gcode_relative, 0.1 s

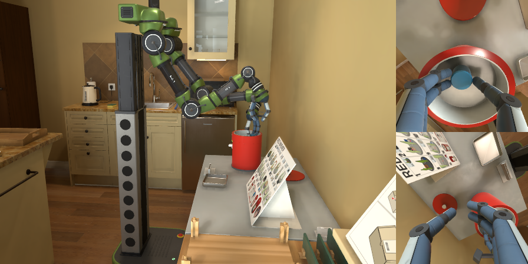R 623 -178 333, 1 0 -100, -89 45 -1, 20, tips 0 -19 146, 12 18 147, -12 18 147. L 599 -2 204, 0 0 -100, -59 -81 0, 38, tips 0 28 145, 12 -27 147, -12 -27 147. Base. Camera 485 -1899 656, -10 97 -23, 99 11 1

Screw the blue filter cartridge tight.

T1 G91 G1 X0.0 Y0.0 Z0.0 A0.0 B0.0 C0.0 S19.5
T2 G91 G1 X0.0 Y0.0 Z0.0 A0.0 B0.1 C11.6 S39.9
T2 M100 (index) 0.0 -1.2 0.1
T2 M100 (middle) 0.0 -1.2 0.1
